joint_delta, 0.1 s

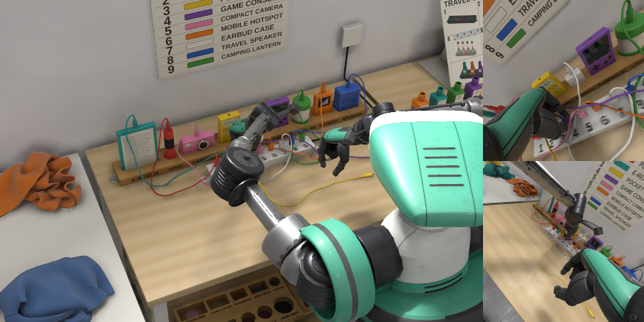R joints 113 49 -93 128 71 -65 70, 445 -27 175, -6 16 -99, 95 33 0, 14, tips 15 27 125, 15 68 126, 7 44 74, -10 40 66, -21 39 59. L joints 109 15 -117 62 75 -52 65, 708 76 63, 0 0 -100, -99 -10 0, 0, tips 14 -37 124, 18 -55 126, 6 -45 62, -10 -43 56, -22 -41 51. Torso joints 200. Base. Camera -598 686 1324, 68 -30 -67, -40 -91 1

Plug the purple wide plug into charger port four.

R499499500497501500499501t500500500i500500500m500500500r500500500l500500500 L491495498491497503503500t502486495i501514495m500500500r500500500l501501501 B500500500
